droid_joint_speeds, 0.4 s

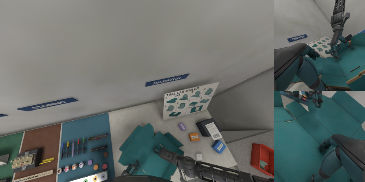R joints -15 70 -72 121 -32 -17 46, 73 -191 15, -1 1 -100, 40 91 0, 88, tips 15 -5 125, 23 100 125, 8 96 123, -10 41 65. L joints -21 40 -91 93 -122 -63 123, 5 18 57, 52 -46 -72, -54 48 -69, 96, tips 15 10 123, 23 -104 125, 6 -104 126, -10 -40 66. Torso joints 570. Base. Head 0 66. Camera 219 0 860, 41 0 -91, 0 -100 0

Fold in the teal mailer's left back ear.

[0.00, 0.00, 0.00, 0.00, 0.00, 0.00, 0.00, 0.07, 0.000, 0.000, 0.000, 0.000, 0.000, 0.000, 0.000, 0.000, 0.000, 0.000, 0.000, 0.000, -0.09, -0.11, -0.01, 0.07, 0.02, 0.04, -0.21, 0.00, 0.000, 0.000, 0.000, 0.000, 0.000, 0.000, 0.000, 0.000, 0.000, 0.000, 0.000, 0.000, 0.000, 0.000, 0.000, 0.000, 0.00, 0.00]
